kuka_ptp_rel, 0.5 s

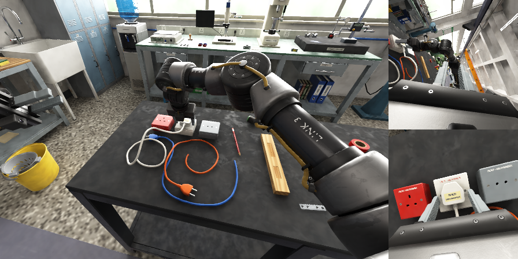R joints 102 -3 -117 51 -72 3 -8, 721 -113 57, 36 -17 -92, -43 -90 0, 68. L joints 51 41 -8 87 -65 43 -60, 579 254 306, 13 -97 21, -51 11 85, 26. Torso joints 626. Base. Head -13 40. Camera 133 -19 513, 74 -17 -65, -23 -97 0

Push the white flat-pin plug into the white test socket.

R: PTP_REL {A1 11.00, A2 1.69, A3 -2.45, A4 14.53, A5 -1.00, A6 6.07, A7 10.26}
L: PTP_REL {A1 0.16, A2 0.01, A3 -0.06, A4 -0.11, A5 -0.04, A6 0.02, A7 0.03}
SET_torso({t1 -0.9})
